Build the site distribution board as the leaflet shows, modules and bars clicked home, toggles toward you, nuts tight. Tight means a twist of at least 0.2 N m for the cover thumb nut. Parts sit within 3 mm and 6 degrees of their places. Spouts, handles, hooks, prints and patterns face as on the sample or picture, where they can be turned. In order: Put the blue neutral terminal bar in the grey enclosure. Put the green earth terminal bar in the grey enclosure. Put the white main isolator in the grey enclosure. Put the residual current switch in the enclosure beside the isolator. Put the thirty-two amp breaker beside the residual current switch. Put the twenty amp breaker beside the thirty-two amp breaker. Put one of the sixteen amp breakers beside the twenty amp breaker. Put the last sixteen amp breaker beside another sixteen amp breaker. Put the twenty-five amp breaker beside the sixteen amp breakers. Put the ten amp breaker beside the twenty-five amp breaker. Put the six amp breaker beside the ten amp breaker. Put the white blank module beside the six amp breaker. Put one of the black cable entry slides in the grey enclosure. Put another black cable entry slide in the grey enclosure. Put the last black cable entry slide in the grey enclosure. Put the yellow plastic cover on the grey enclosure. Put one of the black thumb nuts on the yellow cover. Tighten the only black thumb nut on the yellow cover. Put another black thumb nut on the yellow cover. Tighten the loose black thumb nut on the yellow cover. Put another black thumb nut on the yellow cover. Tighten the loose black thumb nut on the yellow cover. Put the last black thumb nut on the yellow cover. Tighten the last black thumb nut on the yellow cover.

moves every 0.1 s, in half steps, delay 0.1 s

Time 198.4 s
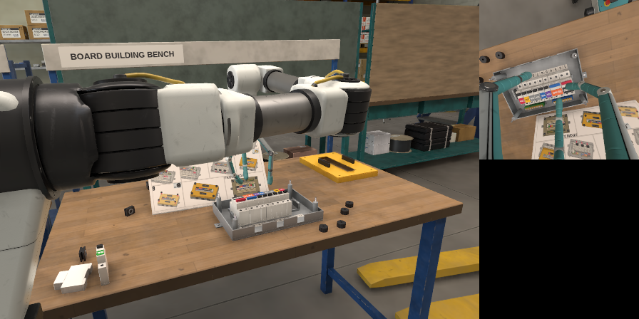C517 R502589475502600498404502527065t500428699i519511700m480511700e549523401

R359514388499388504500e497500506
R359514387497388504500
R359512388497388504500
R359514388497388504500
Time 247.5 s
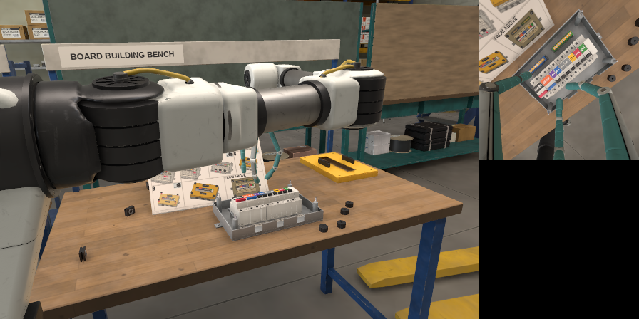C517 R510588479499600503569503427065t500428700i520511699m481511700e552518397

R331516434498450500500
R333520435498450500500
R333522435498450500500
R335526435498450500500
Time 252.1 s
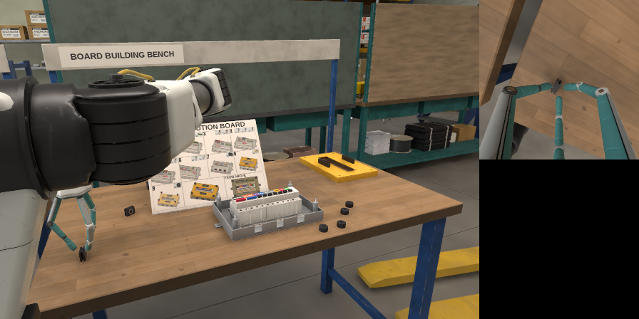C517 R399616437501600500594499534028t500476700i516509699m484509700e484520443

R497520495
R498512498
hold
R498502498
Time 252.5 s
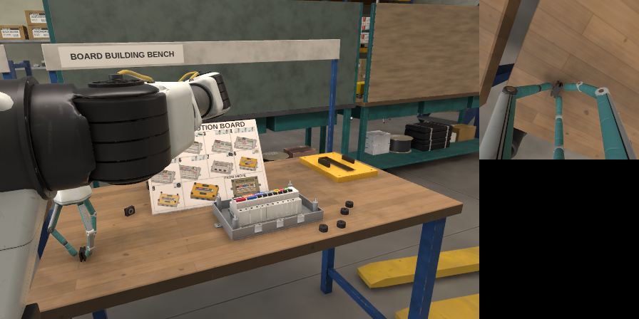C517 R399619437500600500594500534028t500476700i516509699m484509700e484522443

hold
hold
Rt500507501i494497501m506497501
Rt500511499
Rt500512498i493496500m507496500
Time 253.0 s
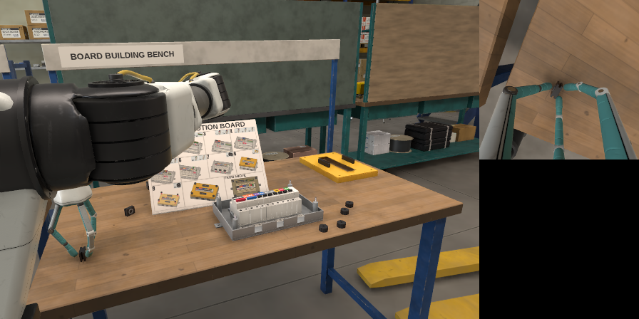C517 R399619437500600500594500534020t500480701i513507700m487507700e484522443

Rt500513496i494496499m506496499
Rt500514495i492494498m509493497
Ri492492497m510491496
Ri492489496m509489495
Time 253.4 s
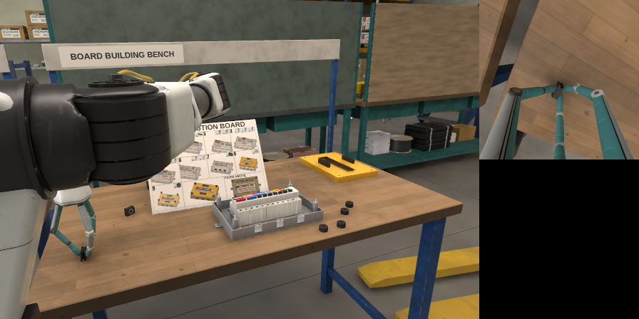C517 R399619437500600500594500534011t500487699i508508701m492508701e484522443

Ri492486495m508486495
Ri493485495m507485495
Ri493485495m507485495
hold
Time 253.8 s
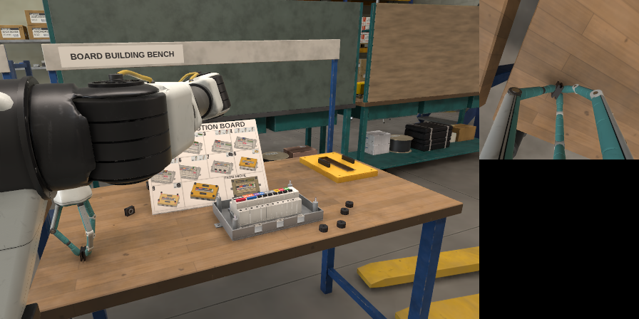C517 R399619437500600500594500534010t500484699i508505700m493505700e484522443

hold
R502486498
R506472499500504500500
R526456502500510500500
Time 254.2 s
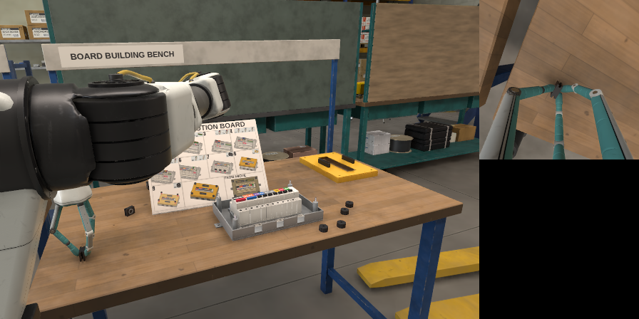C517 R399618437500600500594500534010t500484699i508504700m493504700e484521442

R552446507500520500500
R589442513500534500500
R620446521498546500500e628470461
R646454525498556498500
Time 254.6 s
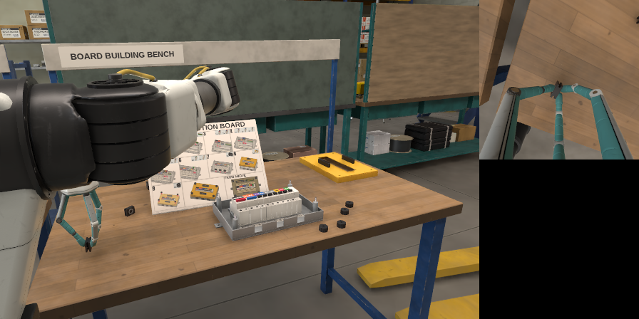C517 R408611439500600500597500523010t500484699i508504700m493504700e497517439

R658460527498562498500
R664464526498564498500
R666466526498564498500
R668466527500564498500
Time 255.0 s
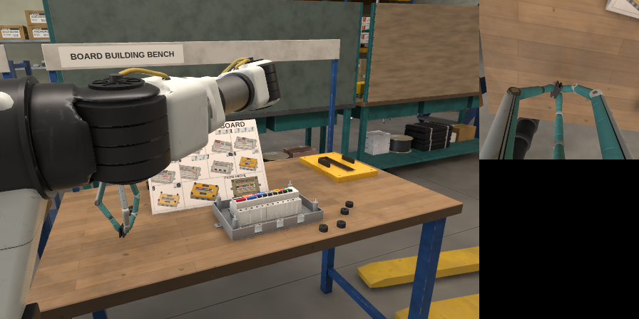C517 R433604443500600499599500490010t500484699i508504700m493504700e521515428

R668468527500564498500
R668468527500566498500e623508387
R668468527498566498500e609510385
R666468528498566498500e595512386
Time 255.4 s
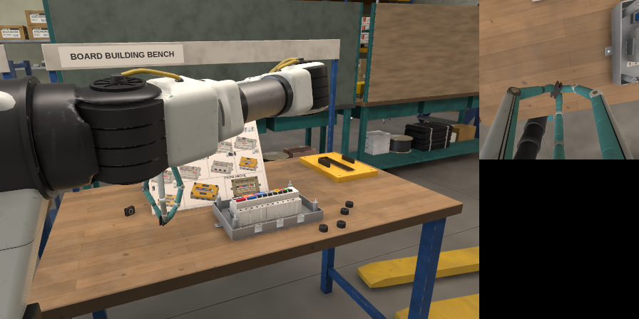C517 R459600448500600499590500456010t500484699i508504700m493504700e541516411

R668470529498564498500
R668472529501564496500
R668480527501564496500
R662500526501562496500
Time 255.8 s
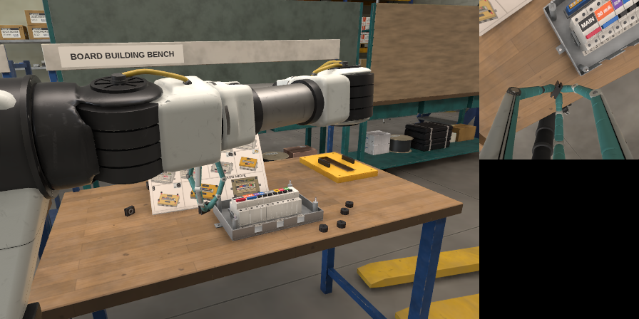C517 R485595453500600498569499428010t500484699i508504700m493504700e553519394

R650520524498558498500
R626546520498548498500
R599560515500538498500
R563560509501526496500
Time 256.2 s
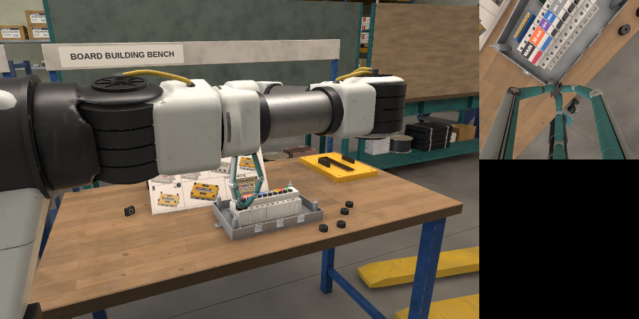C517 R508599457500600497544497410010t500484699i508504700m493504700e558521384

R538550504
R516532501
hold
hold
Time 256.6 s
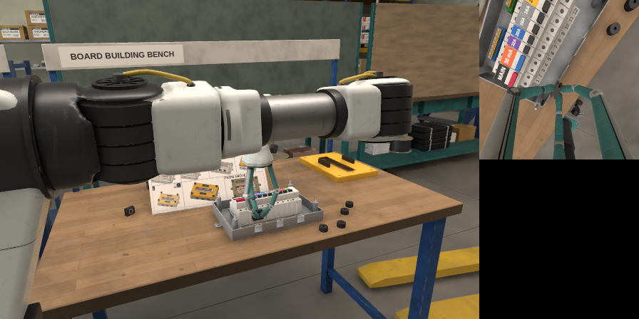C517 R515607458501600497536497407010t500484699i508504700m493504700e558522384

R498498498502500500500
hold
hold
hold
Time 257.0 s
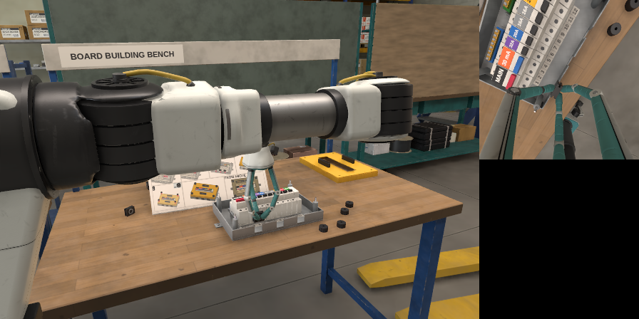C517 R515608459501600498536498407010t500484699i508504700m493504700e558522383

R497500495500502498500
R497502495498504498500
R497506495498504498500
R496508497498504498500
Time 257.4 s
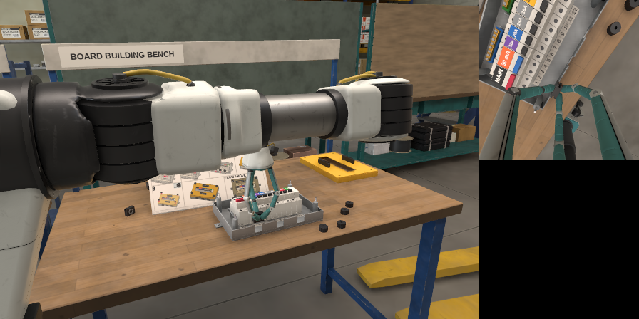C517 R515608458502600497535497406010t500484699i508504700m493504700e558522384

R496512497
R498512498
R498512498
R498512498
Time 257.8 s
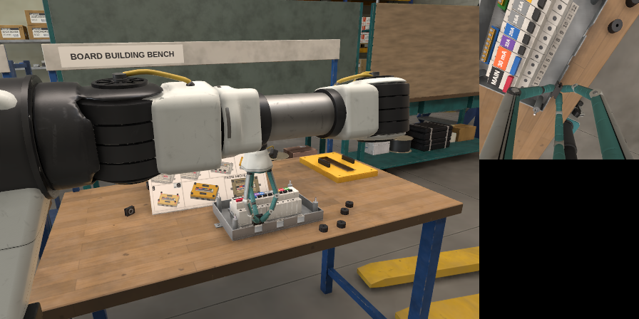C517 R515610458502600497534496406010t500484699i508504700m493504700e558522385

R499512496
R499514496
R498514498
R498514498
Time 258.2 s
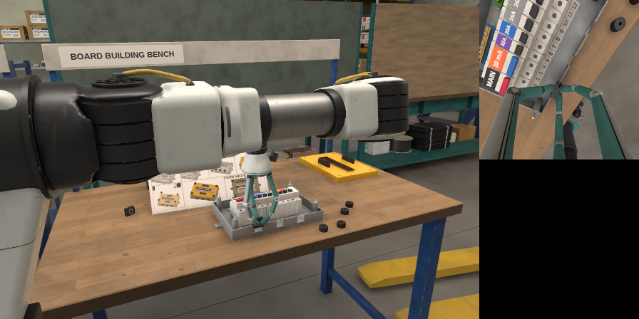C517 R515613458502600497534496406010t500483699i508504700m493504700e558522385

R498512498
R498512498
R498512498
R498512498
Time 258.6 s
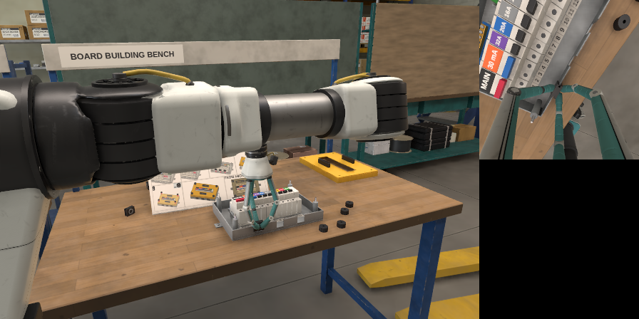C517 R515615458502600497534496406010t500483699i508504700m493504700e557522386

R498510498
R498508498
hold
hold
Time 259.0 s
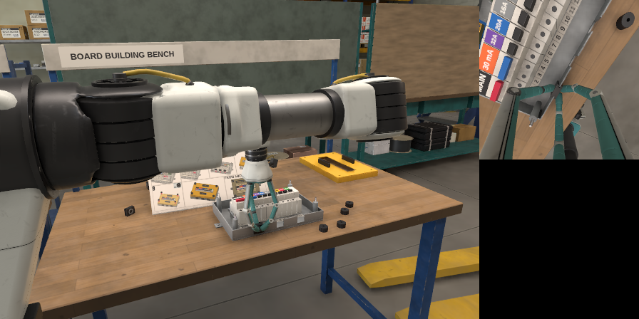C517 R515617458502600497534496406009t500484699i508504700m493504700e557522386

hold
Rt500492500i507504500m494503499
Rt500493500i505503499m495503499
Ri505503499m495503499
Rt500496500i504502500m493504500
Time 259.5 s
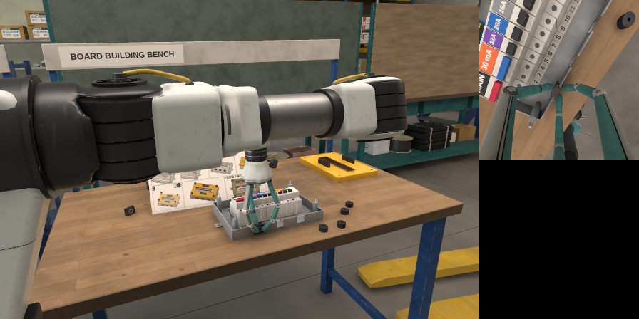C517 R515617458502600497534496406021t500477699i513507699m488507699e557522386

Rt500499500i502502501m496502501
Rm498501501
Ri500501500
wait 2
R499484496
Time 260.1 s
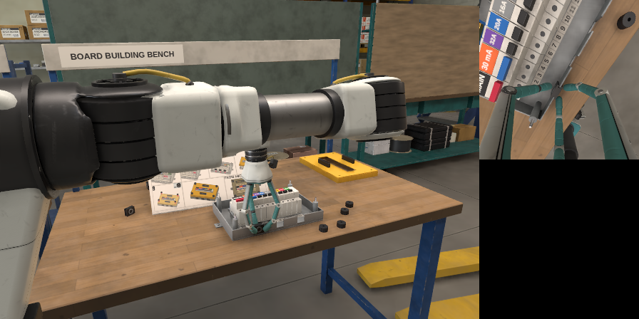C517 R515617458502600497534496406027t500476699i515509700m484509700e557522386

R498466498
R494436499
R486410502502498500500
R464394508502494498500
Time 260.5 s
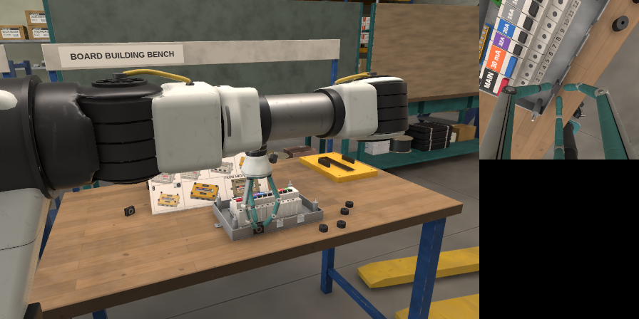C517 R514610459502600497534497406027t500476699i515509700m484509700e558522385

R438394516505490497500
R406414528507484495500
R376440539509478493500
R356470546512476492500
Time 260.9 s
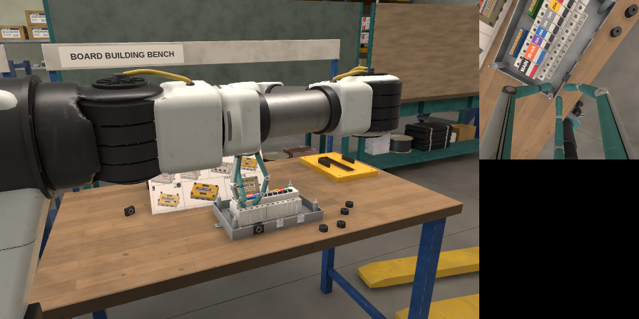C517 R502596463504600501541499409027t500476699i515509700m484509700e554520392

R344492548512474492500
R337504549512472492500
R335510551512472492500
R335512551512472490500
